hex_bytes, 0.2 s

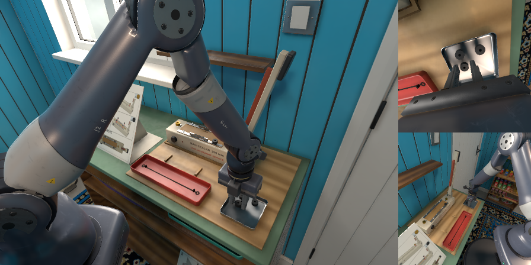R 83 570 423, 0 100 0, 83 0 -55, 28. Base. Camera 600, -3 59 81, 100 6 0

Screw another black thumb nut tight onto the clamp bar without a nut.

806805806800800800DBA800800800
